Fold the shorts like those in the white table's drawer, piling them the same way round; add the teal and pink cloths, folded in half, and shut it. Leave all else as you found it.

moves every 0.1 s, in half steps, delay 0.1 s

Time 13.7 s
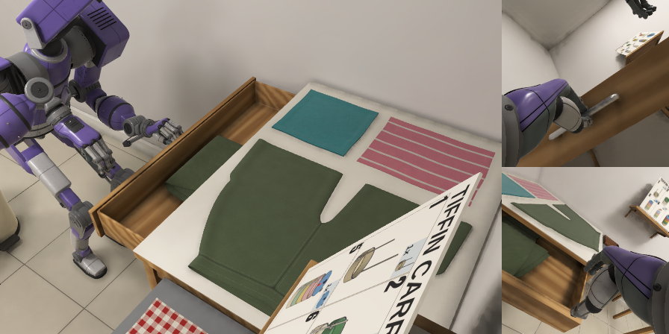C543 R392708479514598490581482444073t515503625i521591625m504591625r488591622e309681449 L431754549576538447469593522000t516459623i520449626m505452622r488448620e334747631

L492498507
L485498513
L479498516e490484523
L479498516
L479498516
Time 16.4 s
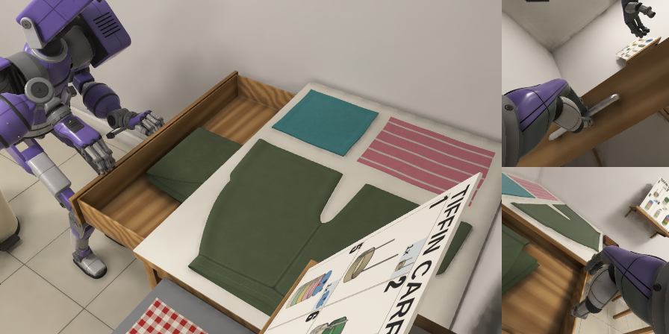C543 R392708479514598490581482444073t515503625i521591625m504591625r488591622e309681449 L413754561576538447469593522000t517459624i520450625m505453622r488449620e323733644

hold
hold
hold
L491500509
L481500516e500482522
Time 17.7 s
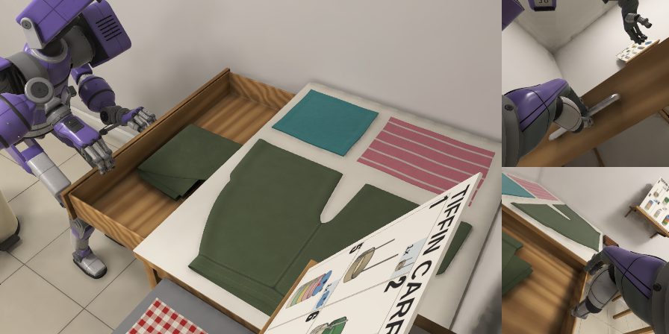C543 R392708479514598490581482444073t515503625i521591625m504591625r488591622e309681449 L406754566576538447469593522000t517460624i520450625m505453622r488449620e323727651

L515500491e518516501
L519498486t506474488i498523487e520518500
L523498482i498523488e524522498
L529498480e528528496
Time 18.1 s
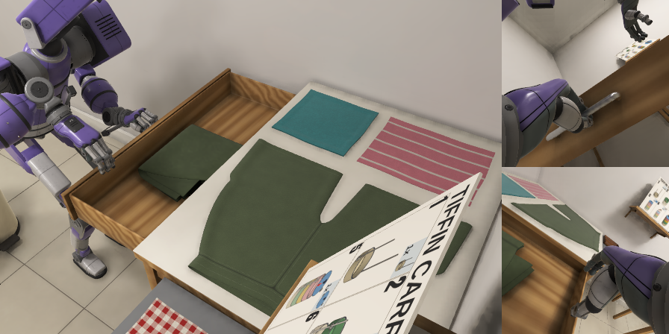C543 R392708479514598490581482444073t515503625i521591625m504591625r488591622e309681449 L409754565576538447469593522000t517460624i521452625m505454621r488449620e326729651

L536496475i498523487e525532484
L542496471
L549496466t503470485i498516492
L553498464
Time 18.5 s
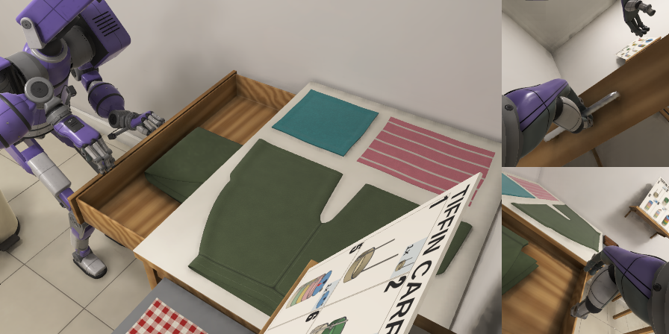C543 R392708479514598490581482444073t515503625i521591625m504591625r488591622e309681449 L416754559576537446469593522000t516460624i520453625m505454621r488449620e331735649

L559498459
L561496457
L563496455
L565496455t504471486
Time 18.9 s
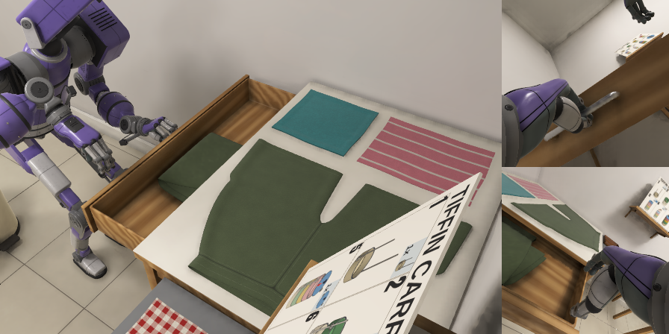C543 R392708479514598490581482444073t515503625i521591625m504591625r488591622e309681449 L429754551576537447469593521000t515459624i521452625m505454621r488449620e337745639

L565496455
L567496453
L568496453
L567496455
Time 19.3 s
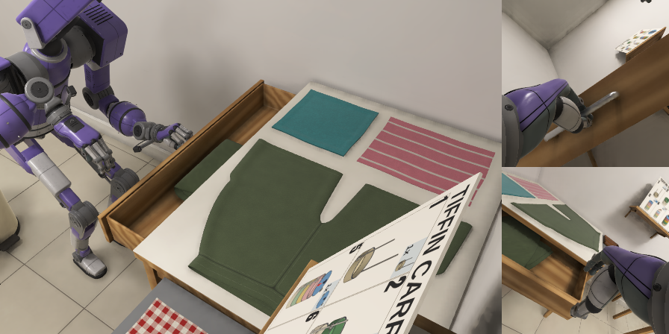C543 R392708479514598490581482444073t515503625i521591625m504591625r488591622e309681449 L441754542576537447469593521000t515459624i521452625m505454621r488449620e346753627

L565496455
L563498455
L559498457
R500500500 L555496462
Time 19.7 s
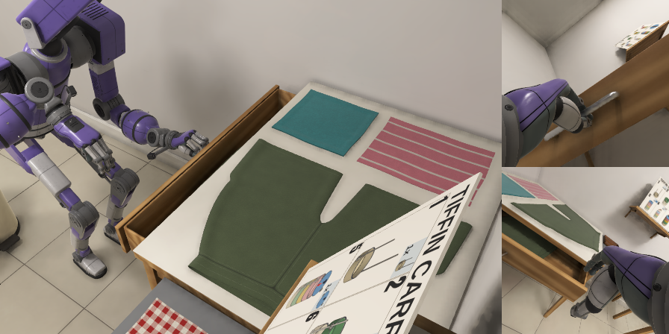C543 R392708479514598490581482444073t515503625i521591625m504591625r488591622e309681449 L456754532576537446470593521000t515459624i521452625m505454622r488449620e358758616

L551496464
L548496466
L540498471
L532498477
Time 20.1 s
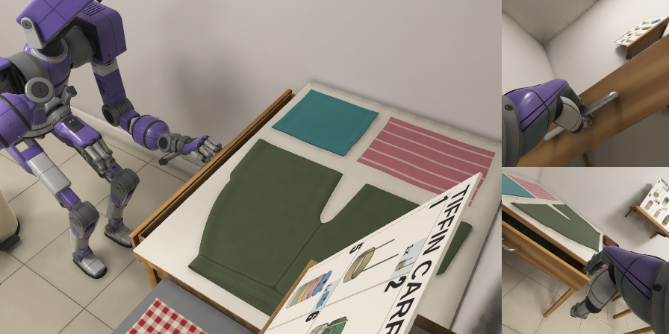C543 R392708479514598490581482444073t515503625i521591625m504591625r488591622e309681449 L466754524576537447469593521000t515459624i521452625m505454622r488449620e368760607

L527496482
L525496482
L523496484
L521498484
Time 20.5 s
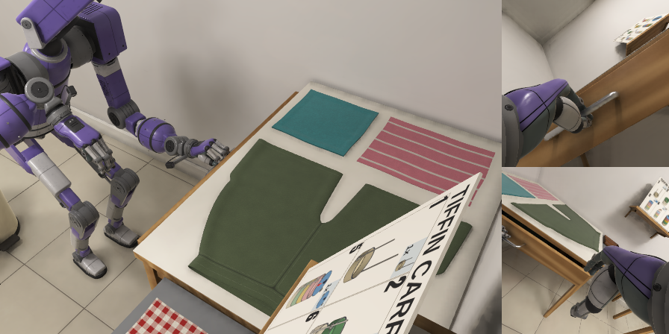C543 R392708479514598490581482444073t515503625i521591625m504591625r488591622e309681449 L472754520576537447469593521000t515459623i521452625m505454622r488449620e374759603

L519498486
L517498489
L513496491
L511498491
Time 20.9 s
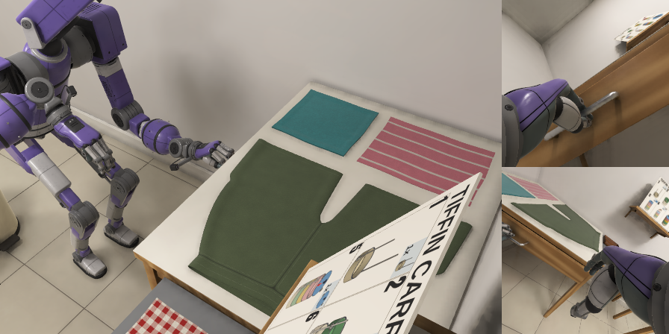C543 R392708479514598490581482444073t515503625i521591625m504591625r488591622e309681449 L475754518576537446469593521000t515459623i521452625m505454622r488449620e378759600

hold
hold
hold
L506498496
L510498493
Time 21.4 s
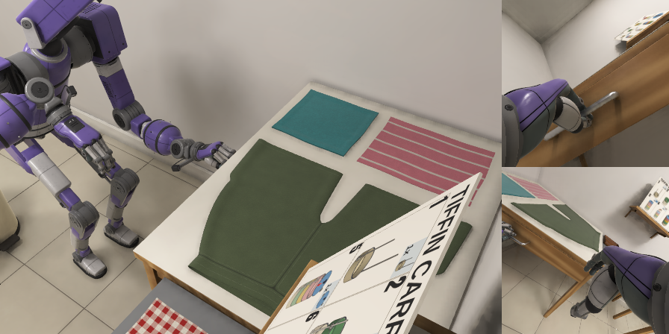C543 R392708479514598490581482444073t515503625i521591625m504591625r488591622e309681449 L477754517576537446469593521000t515459623i521452625m505454622r488449620e380758599

L511498491
L511498491
L511496491
L511496493
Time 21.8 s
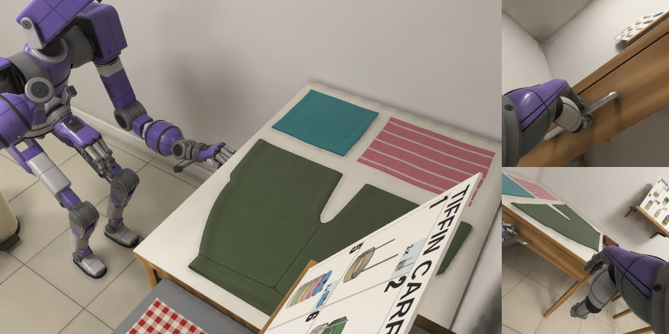C543 R392708479514598490581482444073t515503625i521591625m504591625r488591622e309681449 L479754515576537447469593521000t515459623i521452625m505454622r488449620e382758598

L508498495
hold
hold
hold
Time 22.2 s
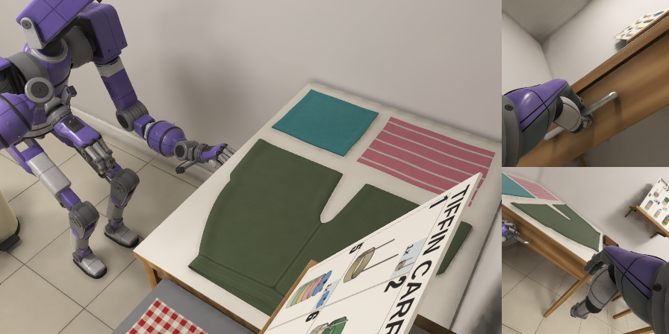C543 R392708479514598490581482444073t515503625i521591625m504591625r488591622e309681449 L480754514576537446469593521000t515459623i521452625m505454622r488449620e383757597

Lt504474488i498515493m500501500
Lt502486495i499504498m500496502r500497501
L500496500t501500499i500495500m500491503r500494502
Lt501504501m500490503r500494502
Lt501504501i500492501
Lt500503500i500492501
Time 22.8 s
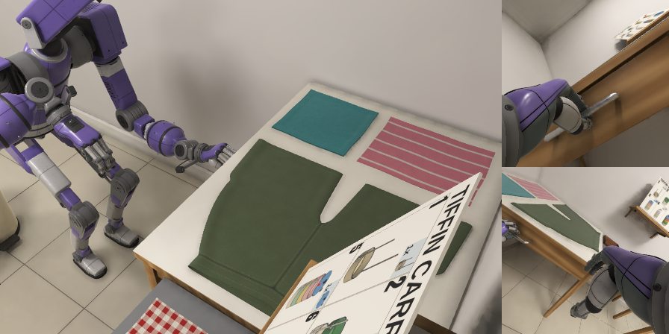C543 R392708479514598490581482444073t515503625i521591625m504591625r488591622e309681449 L480754514576537446469593521000t515463624i521449624m505446624r488444622e383757597

Lt500504500i500489501m499493502r500496500
Lt500504500i500489502m499492502
Lt500502500i500489502m499492502
Li500491502
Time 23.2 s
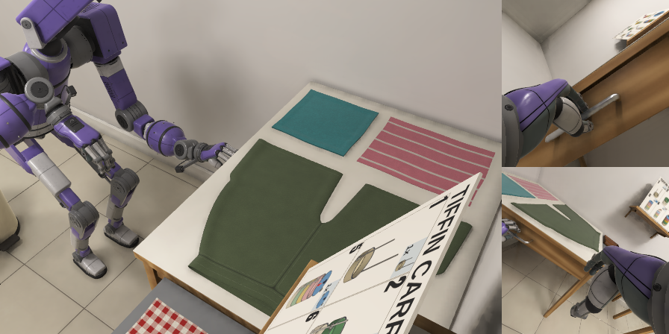C543 R392708479514598490581482444073t515503625i521591625m504591625r488591622e309681449 L480754514576537447469593521011t515467624i521442625m504441625r488440622e383757597

Lt500501500i500490501m500493501r500497500
L500502500m500494500
L498502500t500504500i501489500m500492500r500495500
L498502502
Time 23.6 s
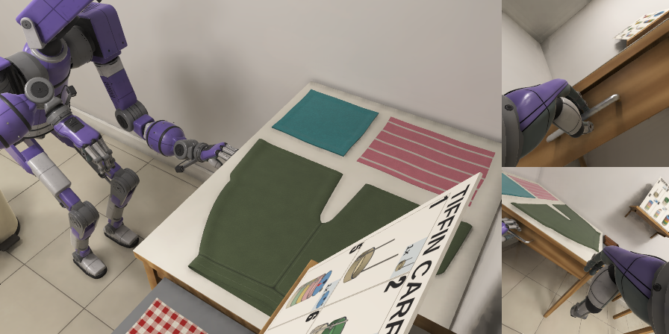C543 R392708479514598490581482444073t515503625i521591625m504591625r488591622e309681449 L480753515576537446469593521018t515468624i521435625m504434626r488437622e383757597

L498502502t500506500i501490500m500494500r500495500
L498502502t500504500i500493501
Lt500505500i500492501m500496500r500495500
L496502502t500504500m501500500
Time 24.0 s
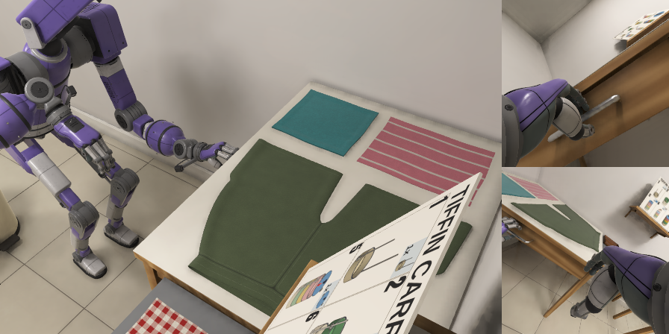C543 R392708479514598490581482444073t515503625i521591625m504591625r488591622e309681449 L480753515576538447469593521031t515473624i521428625m504428625r488432622e382758597

L496500502t500505500i500492500m500499500r500495500
L496500502t500504500
L492498505t500503500m500499500
L485496509i500500501
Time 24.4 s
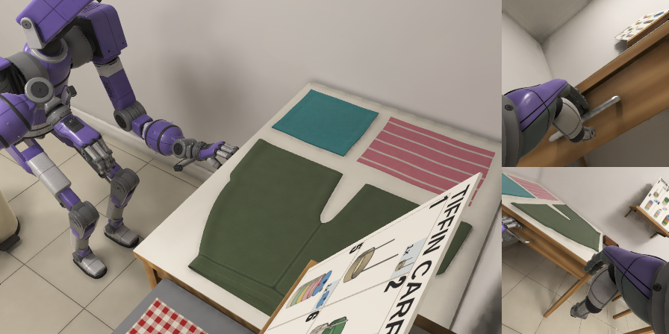C543 R392708479514598490581482444073t515503625i521591625m504591625r488591622e309681449 L479753515576538447469593522040t515479624i521420625m504427625r488426622e381758597

L475492518t500502500i500505501r500499500
L466488525i500506500
L460484529m500499500
L458480529
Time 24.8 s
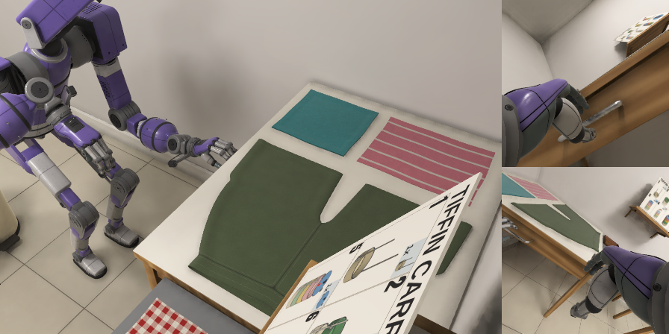C543 R392708479514598490581482444073t515503625i521591625m504591625r488591622e309681449 L473751519576538447469593522040t515480624i521425626m504426625r488426622e376759600

L458478529t500501500i499500500m500499500r500499500
L464478525i500499500
R502500498t500501500i500499500m500499500r500499500 L473474518504500506500t500501500i500499500m500499500r500499500
R503500492t500506500i500496500m500498500 L479468512511500515500
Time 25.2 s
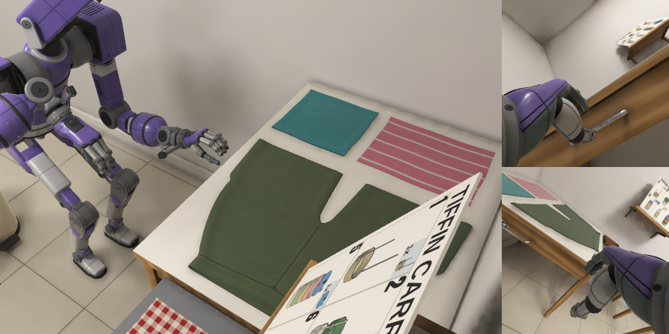C543 R392708479514598490581482444073t515503625i521591625m504591625r488591622e309681449 L465747525575538447469592522041t515481624i521425625m504425626r488425622e366759603

R505498484502500502500t500501500i500499500m500499500r500498500 L483460511516500523500t500501500i500499500m500499500r500499500
R508498475t500508500i500495500m500497500 L487458511518500525500
R512498469t500500499i500499500m500498500r500498500 L489454511518500527500t501502500i500499500m500499500r500499500e482482421
R515498463t500503500i500497500 L491452511518500527500r500499500e507484435
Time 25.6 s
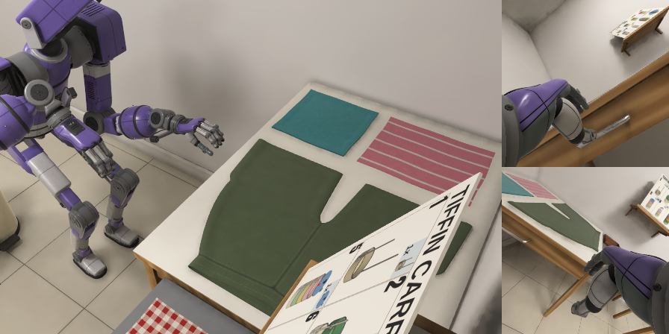C543 R393707476513599491581484444067t515506625i521588625m504589625r488589622e308681449 L462740527569553451457585531043t514482624i521424625m504424626r488424622e356757591

R515496461500500502500t500498500i501500500m500499500r500498500 L493450511518500527500i500499500m500499500r500499500e528488444
R515496459502500502500 L495450508518500527500e548488450
R515496459t500499500i500499500m500498500r500498500 L498450506520500527500t500501500i500499500m500499500r500499500e569490456
R515496461t500501500 L500452504520500527500e585486463
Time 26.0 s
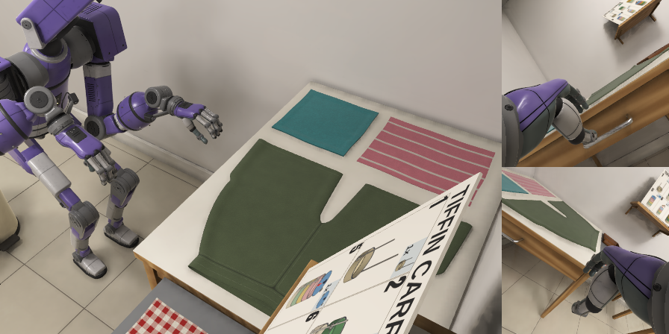C543 R396707467512599492581485443064t515508624i521586625m504587625r488587622e306682449 L460730530556573460440569542045t515483624i521423625m504423626r488423622e360754579

R515496465500500502500m500499500r500497500 L502456502518500527500e596482468
R513498467502502504500t500507500i500496500m500498500 L504458498518500527500e602476474
R514498469t500502500i500498500m500498500 L510458495518500527500e610468475
R512498469502500502500t500505500i500497500m500498500r500498500 L514460495518500525500e611460479
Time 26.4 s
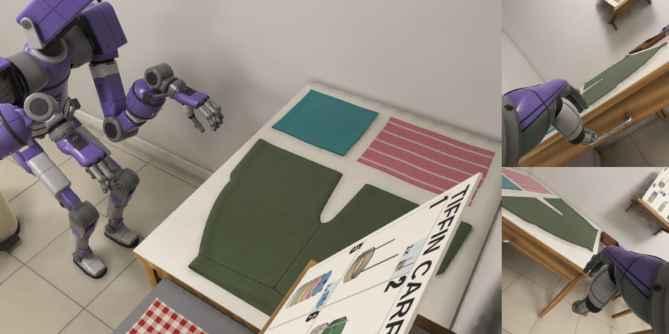C543 R399706460510599493581488443058t515511625i521583625m504585625r488585622e306681449 L460721530541586471429550550046t515484624i521423625m504423626r488422622e379751572

R512498471502498504500t501513499i500492500m500495500r500497500 L515462493518500525500e605452482
R512496471t500501500i500499500m500499500 L517462491518500525500e601444484
R514496471500500502500t500507499i500495499m500496499r500497500 L521462488518502525500e595436487
R512498471502502502500t499495500i500501500m500498500 L525464486518502525500e587432489
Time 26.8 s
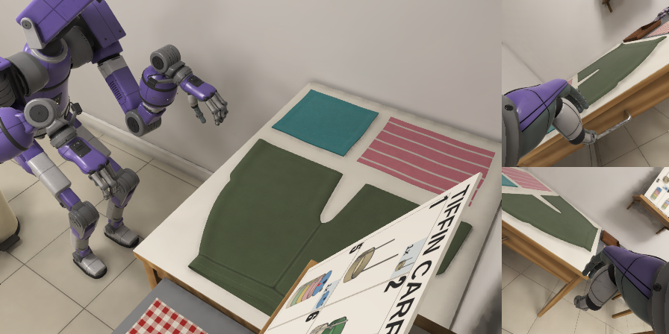C543 R401706454508599494582490443048t515518624i521579625m504582625r488582622e307681449 L463713529525595482422530555046t515484624i521423625m504423626r488422622e401741568

R512498473502500504500t500499500m499500500r500497500 L533460485516498523500e546420446
R512498473502500504500i500500501m500498500 L535462483516498525500e498404398
R510498477i500499500m500498500 L519474480514502519500e477418406
L505488488509502509500e484458453
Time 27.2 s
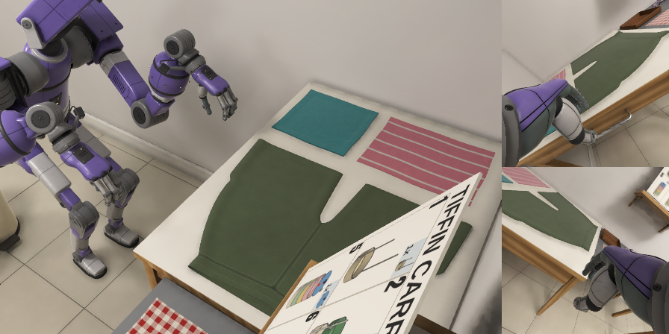C543 R404705448506600496582493443048t515516624i521578626m504580625r488579622e310681449 L468706526507600494418509557046t515484624i521423625m504423626r488422622e411725557

hold
hold
hold
E491499
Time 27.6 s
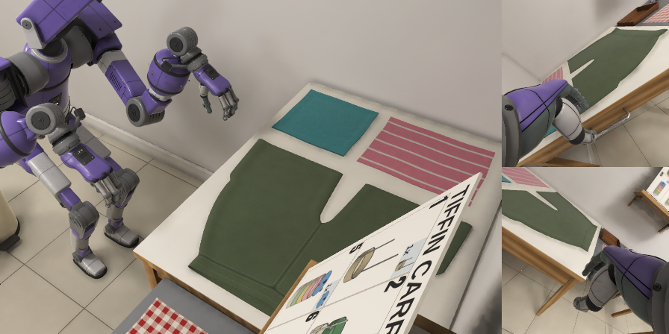C543 R404705447506600496582493443047t515516624i521578625m504578625r488579622e310681449 L468705526505600496418506557046t515484624i521423625m504423626r488422622e409719551

E468495
E436491
E408487
E397485
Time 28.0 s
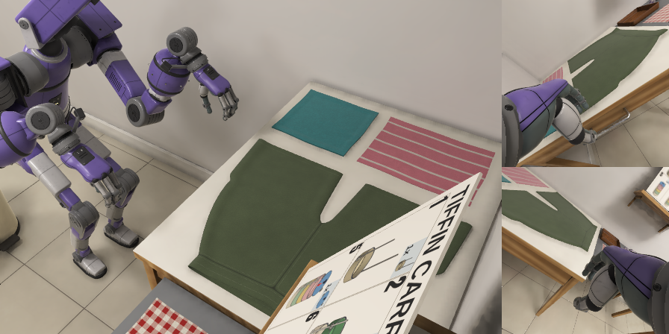C543 R404705447506600496582493443047t515516624i521578625m504578625r488579622e310681449 L468705526505600496418507557046t515484624i521423625m504423626r488422622e409720551

E409487
E438491
hold
hold
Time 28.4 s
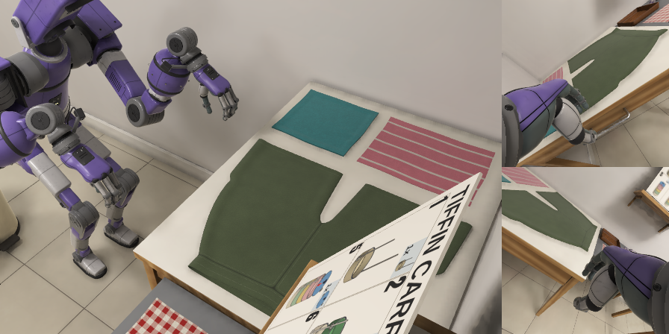C543 R404705447506600496582493443047t515516624i521578625m504578625r488579622e310681449 L468705526505600496418507557046t515484624i521423625m504423626r488422622e409720551

hold
hold
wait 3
L503496498499502498500
L506482491498502494500e512496506
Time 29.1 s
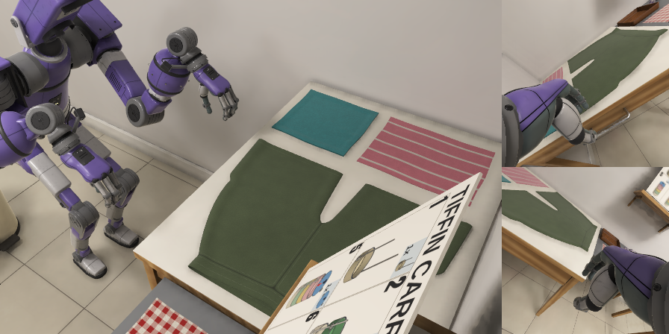C543 R404705447506600496582493443047t515516624i521578625m504578625r488579622e310681449 L468705526505600496418507557046t515484624i521423625m504423626r488422622e409720551

L511460480495504486500e525490514
L513440466494506477500e537484521
L513428456493508473500e547480528
L508422448492512471500e558474537
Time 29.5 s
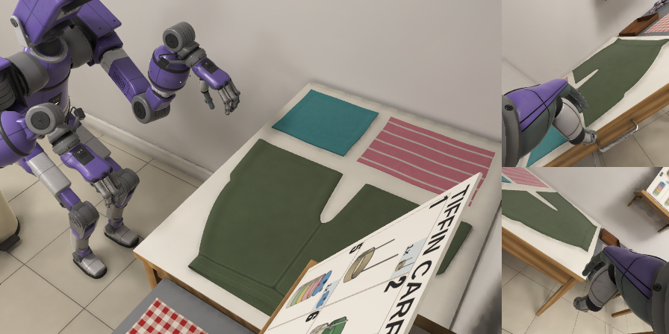C543 R404705447506600496582493443047t515516624i521578625m504578625r488579622e310681449 L471698522515599493421516559046t515484624i521423625m504423626r488422622e413718554

L503428444493514473500e565466547
L496440442494516477500e566460556
L493462444496516483500e568456565
L495490455500514493500e563454573
